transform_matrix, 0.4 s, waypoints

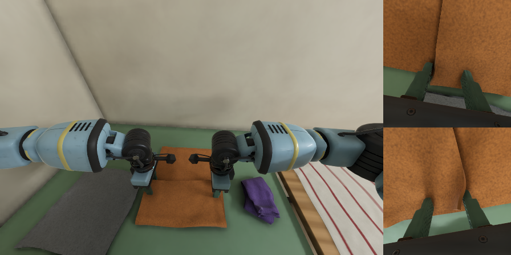R 433 -86 863, -1 1 -100, 100 -5 -1, 45. L 444 149 862, -1 0 -100, -100 6 1, 45. Base. Head 0 38. Camera 200 0 1323, 79 0 -62, 0 -100 0
right matrix: 0.052 0.999 -0.011 0.433 0.999 -0.052 0.008 -0.086 0.007 -0.011 -1.000 0.863; gripper: 0.045
left matrix: -0.058 -0.998 -0.008 0.444 -0.998 0.058 0.003 0.149 -0.003 0.008 -1.000 0.862; gripper: 0.045
base: 0.000 0.000 0.000
head: 0.002 0.665

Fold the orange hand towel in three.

right matrix: 0.053 0.999 -0.009 0.440 0.999 -0.053 0.009 -0.086 0.008 -0.009 -1.000 0.864
left matrix: -0.057 -0.998 -0.005 0.450 -0.998 0.057 0.002 0.149 -0.002 0.006 -1.000 0.864
